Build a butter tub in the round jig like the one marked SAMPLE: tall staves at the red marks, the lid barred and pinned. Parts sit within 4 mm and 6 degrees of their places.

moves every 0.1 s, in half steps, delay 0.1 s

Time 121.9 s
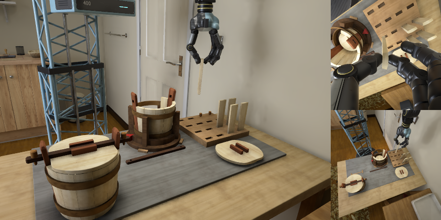C520 R539527495502600501600498505007t500482676i530537678m500513677r470536678e503364547

R382452502498414507500
R376466503500418506500
R372480503498422507500e430446459
R376494501497424505500e440460457
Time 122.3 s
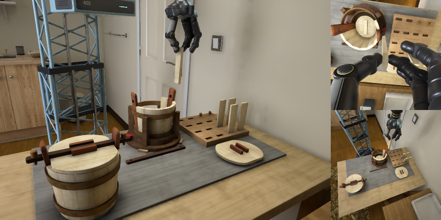C520 R515517495500600500579501561007t500482676i530537678m500513677r470536678e485346538

R395522504497424505500e463484442
R420546504497426505500
R451576501497434505500
R476596505499444502500
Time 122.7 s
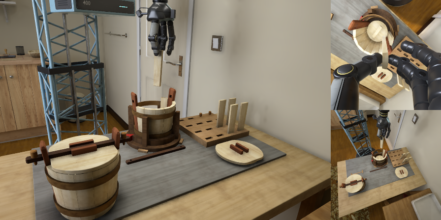C520 R495523496499600496536504593007t500482676i530537678m500513677r470536678e476342526

R493606510498464501500
R502602516
R503594520
R501588518
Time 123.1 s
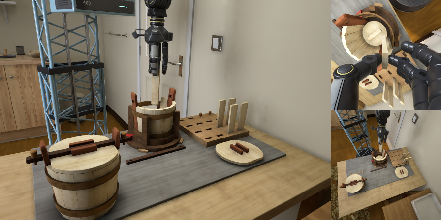C520 R493545498498600495515505599007t500482676i530537678m500513677r470536678e488358510

R502568514
R500546508
R501522504
hold
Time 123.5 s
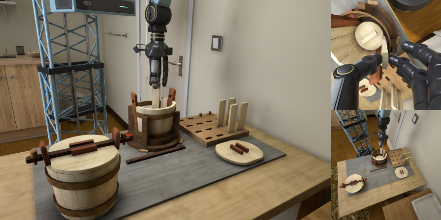C520 R494558501499600495516505599007t500482676i530537678m500513677r470536678e497372504

hold
hold
hold
hold
R502508501501498502500
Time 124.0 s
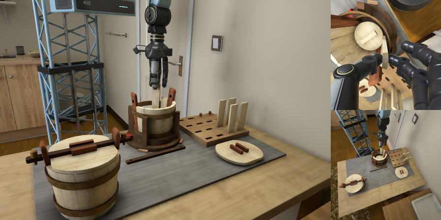C520 R494558501499600495516505599007t500482676i530537678m500513677r470536678e497373503

R507518504
R510528506
R508534506501500502500e519534495
R502536501e518536489
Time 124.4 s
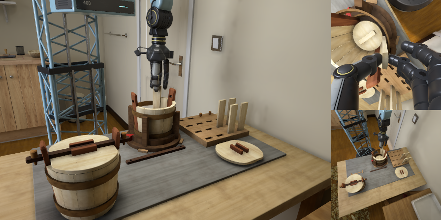C520 R495561502498600495515505599007t500482676i530537678m500513677r470536678e500376504

R499534498e515536486
R499532498e512534484
R499530498e510532485
R499526498e506528484
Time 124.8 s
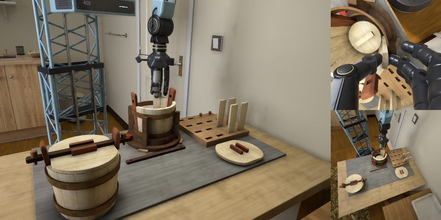C520 R495569502497600496515505599007t500482676i530537678m500513677r470536678e503384501

R499522498
R499512498
R500504500
Rt500501499m500491497
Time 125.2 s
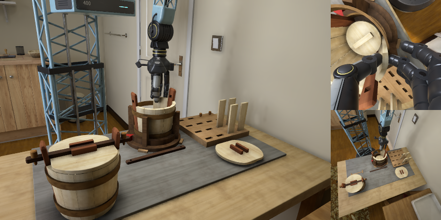C520 R496573501497600496515505599007t500483676i530537678m500513677r470536678e504388499

Rm500490496
Rt500502498m500489495
Rt500491499m500505499
Rt500493498m500505499
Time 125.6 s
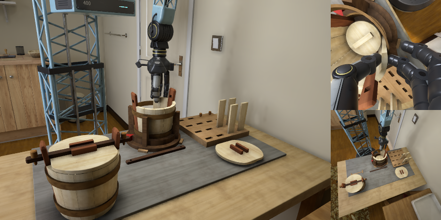C520 R496573501497600495515505599008t500480676i530537678m500511677r470536678e504388499

Rt500493497
Rt500493500m500506500
Rt500497501m500508501
Rt500500502m500509502
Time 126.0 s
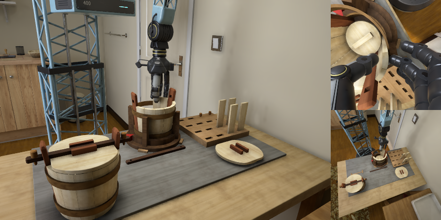C520 R496573501497600496515505599020t500473674i530537678m500516676r470536678e505389499

Rm500508502
hold
hold
hold
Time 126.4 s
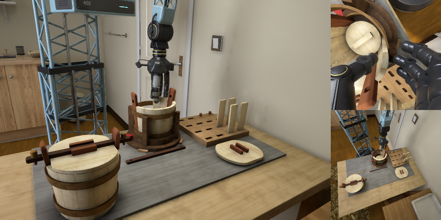C520 R496573501497600496515505599030t500473676i530537678m500526678r470536678e504389499

R500486500
R501468502500498500500
R499440504500494500500
R501418504502490499500
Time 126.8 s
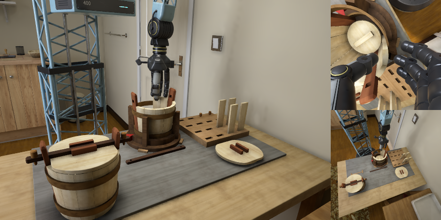C520 R496569502498600496514505599030t500473676i530537678m500526678r470536678e504385500

R510400499502484499500
R523398494502480501500
R555422489504476501500
R585456485504476501500
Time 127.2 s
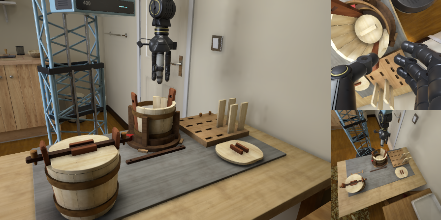C520 R499549501498600497502503600030t500473676i530537678m500526678r470536678e495366509

R610496478504476501500
R624520474504476501500e540540516
R628530475504478501500e548554509
R628530475502480499500
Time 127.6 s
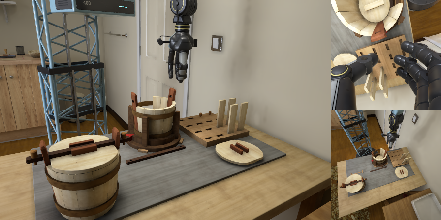C520 R522549497498600500484500599030t500473676i530537678m500526678r470536678e497366514

R626532475502478499500
R626532475504478499500
R628532475504478499500
R625530473501480498500e537574492
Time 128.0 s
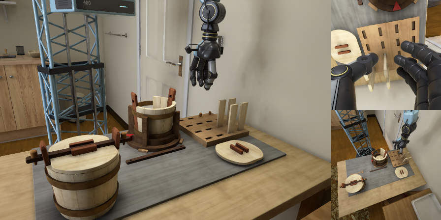C520 R549555492497600502469497595030t500473676i530537678m500526678r470536678e506379514

R622530476501480498500e536578494
R614530478502480499500e533582491
R587534484502482499500e526574489
R555540489501488498500e520562488
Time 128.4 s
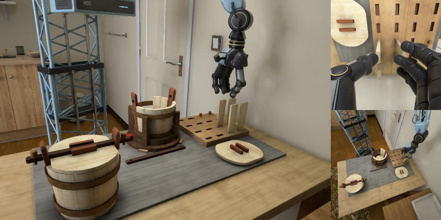C520 R573561487496600504456495589030t500473676i530537678m500526678r470536678e514396513

R524546495501492498500e514552490
R506550498e510544491
R498546499499498498500e507534494
R498536499e505526496
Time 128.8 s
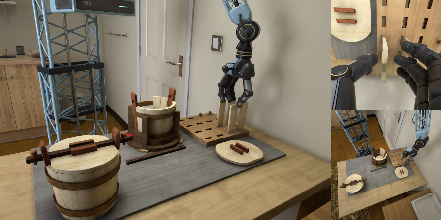C520 R578571486495600505451494587030t500473676i530537678m500526678r470536678e518408511

R499518498e501512498
R498506501e499502498
Re500498500
hold
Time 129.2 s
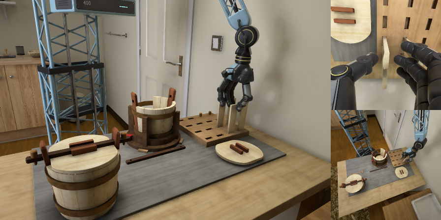C520 R578575486496600504451494587030t500473676i530537678m500526678r470536678e518412510

Rt500510500m500495501
Rm500494500
Rm500493500
Rm500492499
Rm500492499
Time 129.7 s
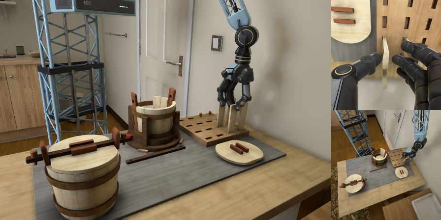C520 R578575486496600504451494587017t500481676i530537678m500521678r470536678e518412510

Rt500501500m500492498
Rm500492498
Rt500502500m500491498
Rt500503499m500492498
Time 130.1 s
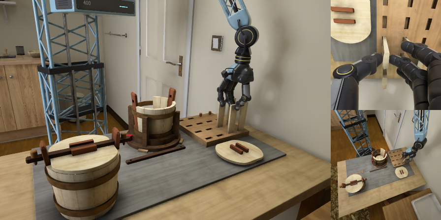C520 R578575486496600504451494587009t500482676i530537678m500515677r470536678e518412510

Rt500504499
Rt500506498
Rt500507497
Rt500508496
R499498498
R499486498
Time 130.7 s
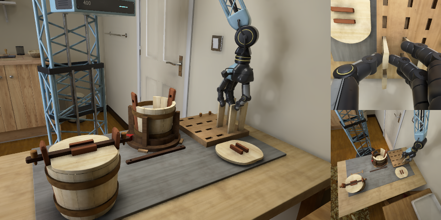C520 R578575486496600504451494587007t500483676i530537678m500513678r470536678e518412510

R500470500500502500500
R498440501502518499500
R496414499502538499500e485430519
R487390497502564499500
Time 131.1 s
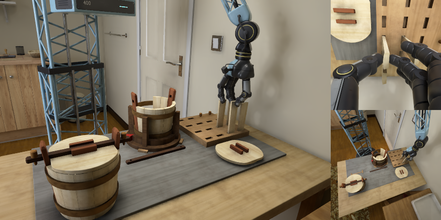C520 R578569486496600505455494589007t500484675i530537678m500514678r470536678e517407510

R474384503502584501500
R455388504504594501500
R439400505504596501500e459396539
R424412505504596499500e456402542
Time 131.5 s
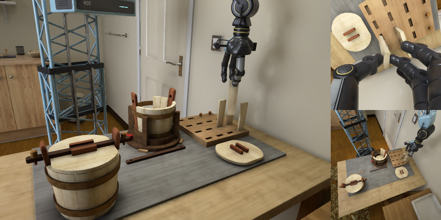C520 R573546487500600507508493599007t500484675i530537678m500514678r470536678e511386517

R413422508504596499500e451406541
R400434507504596499500e446412538
R390444508504594499500e446418536
R382456508504592499500
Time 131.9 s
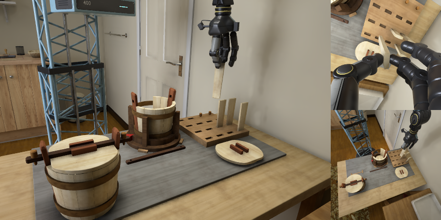C520 R556530488507600507570490571007t500484675i530537678m500514678r470536678e500365525

R379462511502590499500
R374470510502586499500
R372476511502584499500e445446518
R372480511502582499500e445452511
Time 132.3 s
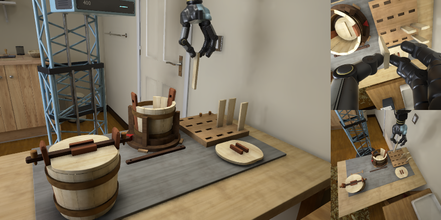C520 R531521490512599502598488513007t500484675i530537678m500514678r470536678e487350529

R379482513500578500500e446456507
R399490510500566500500e456468498
R421498506500554500500e468480490
R437502505500548500500e472486483
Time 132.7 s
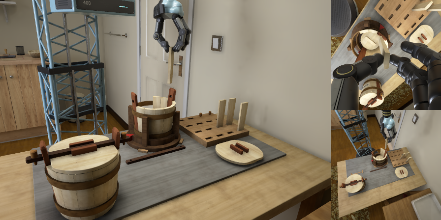C520 R506517492513599495590486458007t500484675i530537678m500514678r470536678e475340528

R443504505500542500500e473488476
R457506504500534500500e477494469
R470512504501524502500e491502474
R480514503501520502500e519510507
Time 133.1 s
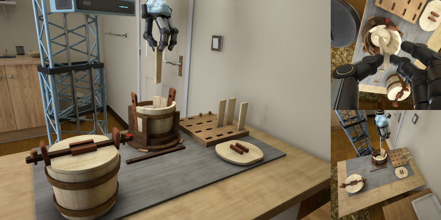C520 R495518493511599491573485433007t500484675i530537678m500514678r470536678e468337523

R484516502500518500500e540514539
R485512504500518500500e544516546
R484512502498520501500e535514536
R483510499498520501500e529514529
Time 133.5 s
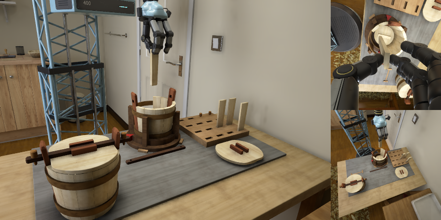C520 R492521494510599490563486423007t500484675i530537678m500514678r470536678e474340527

R483512499499520498500e526514526
R484510502499520498500
R485528504498526501500
R488554503498534501500
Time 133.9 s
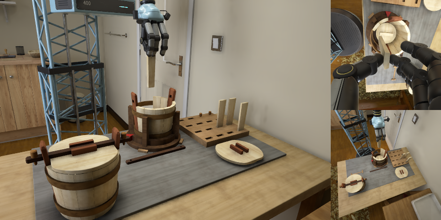C520 R488523494509599488550485415007t500484675i530537678m500514678r470536678e479343532

R494572502498538501500
R497578505498528501500e595594529
R494580510e592600530
R494582510
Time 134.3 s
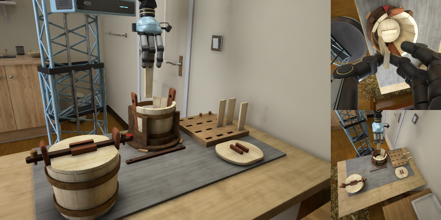C520 R486536495505599485529485406007t500484675i530537678m500514678r470536678e497358538

R497586513
R497576513
R496554507
R497528503e520538505
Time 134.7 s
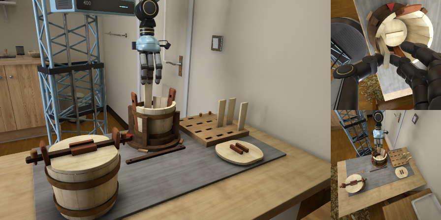C520 R486554497504599485529484405007t500484675i530537678m500514678r470536678e514380545

hold
R500502500
hold
hold
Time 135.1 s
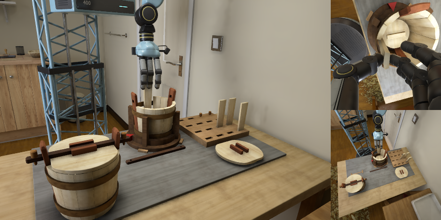C520 R485557497505599485529484405007t500484675i530537678m500514678r470536678e516385546

hold
R500508508497500497500
R500518516490500494500
R502526520486500494500e530576608
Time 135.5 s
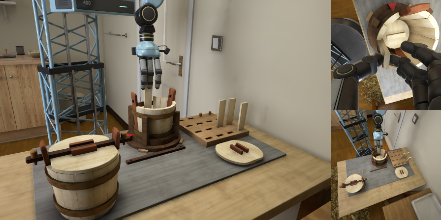C520 R485558498506599484528483406007t500484675i530537678m500514678r470536678e517386547

R503532518486500494500e528590621
R502536508e522590600
R500536500e517578568
R499534498e513558532
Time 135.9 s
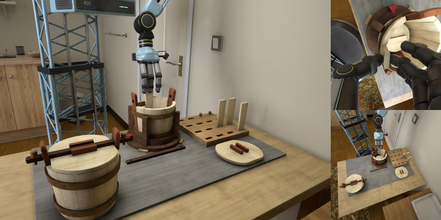C520 R486564501509597477528475407007t500484675i530537678m500514678r470536678e523403568

R499534498e510548514
R499530498
R499522498
R500512500
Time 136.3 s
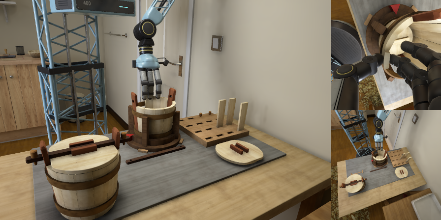C520 R486571501509597476528475407007t500484675i530537678m500514678r470536678e525413572

R500504500
hold
hold
Rt500491500m500506500
Rt500491499m500505499
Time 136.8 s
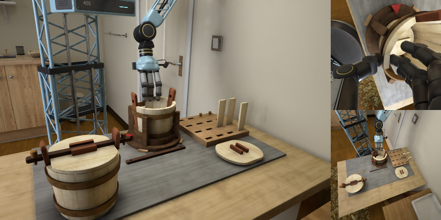C520 R486573501509597476528475407007t500484675i530537678m500515678r470536678e525415573

Rt500492498m500505499
Rt500492500m500506500
Rt500496501m500508501
Rt500498502
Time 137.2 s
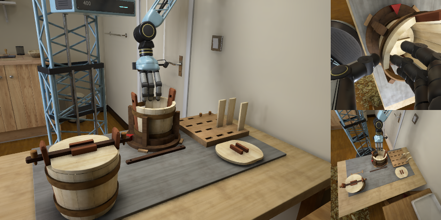C520 R486573501509597476528475407021t500476674i530537678m500520677r470536678e525415573

hold
hold
hold
hold
R500488500
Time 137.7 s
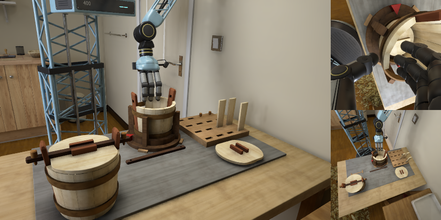C520 R486573501509597476528475407030t500473676i530537678m500526678r470536678e525415573

R498470501
R499444502
R497424503
R499404502e462400521
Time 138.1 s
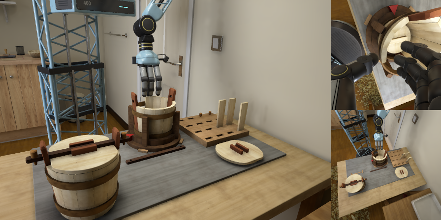C520 R486565501509597476528475407030t500474676i530537678m500526678r470536678e524409573

R502394499e454400542
R518410499e453402526
R539440497502498501500e458410491
R572480497505494503500e471432462
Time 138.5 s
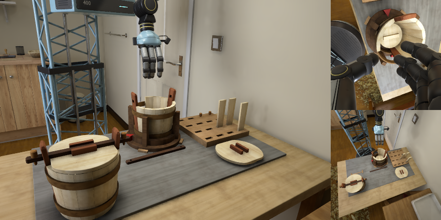C520 R488545502510597477528475407030t500474676i530537678m500526678r470536678e515388578

R596510496507492504500e486454442
R612524500507492504500e493468423
R614528499507492504500e494472406
R597522498507492502500e494478406
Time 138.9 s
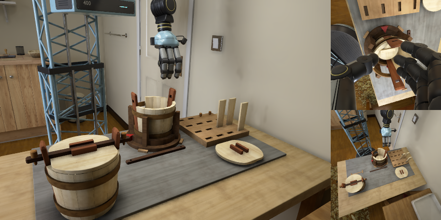C520 R508548502508598482533480408030t500474676i530537678m500526678r470536678e511377568

R574516498504494501500
R562512499504494501500e498496440
R559514502504494501500e498500440
R556514499504496501500e502506456
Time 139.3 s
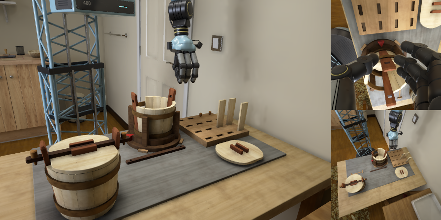C520 R524551501507599485538484409030t500474676i530537678m500526678r470536678e510374551

R553512496504496499500e513520501
R550510501504496499500e521530540
R549508505502496501500e522534548
R548510501502496501500e518532543
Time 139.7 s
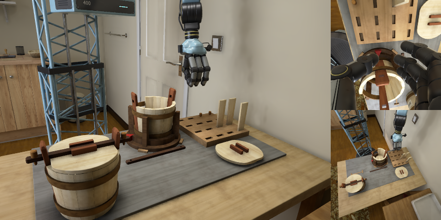C520 R535554502507599488541486410030t500474676i530537678m500526678r470536678e513378550

R565516496504494501500e523546544
R593524497507492502500e529562538
R615528501507492504500e534576532
R619530502505492505500e532580524
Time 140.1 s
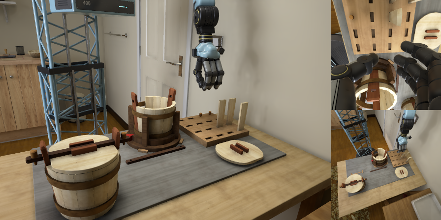C520 R551558501505600492545491411030t500474676i530537678m500526678r470536678e518388559

R596532500505492503500e526572511
R562536499504494499500e519558501
R532542497e515546487
R512548499
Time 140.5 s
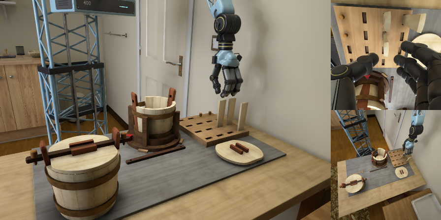C520 R567564502502600495549495413030t500474676i530537678m500526678r470536678e524404563

R502546499
R498538501
R498526501
R499512498
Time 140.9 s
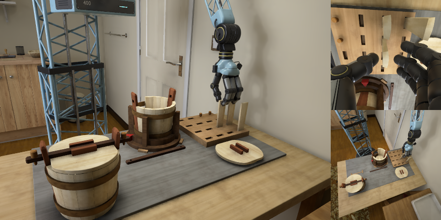C520 R569574502503600496549495413030t500474676i530537678m500526678r470536678e526411560

hold
hold
hold
Rt500510500m500493500
hold
